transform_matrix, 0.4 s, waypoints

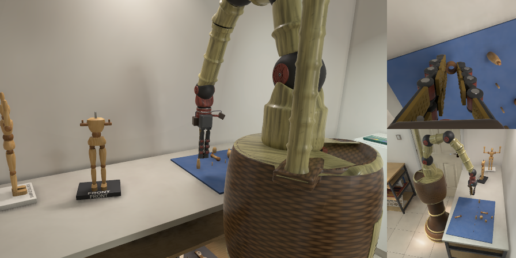R 470 -274 937, 0 -1 -100, 74 -67 1, 16. Base. Camera -144 776 1341, 52 -82 -24, -84 -54 3
matrix: 0.670 0.743 0.002 0.470 0.743 -0.670 -0.009 -0.274 -0.005 0.008 -1.000 0.937; gripper: 0.016
base: 0.000 0.000 0.000

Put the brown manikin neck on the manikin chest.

matrix: 0.670 0.743 0.004 0.544 0.743 -0.670 0.001 -0.169 0.003 0.003 -1.000 1.014; gripper: 0.000
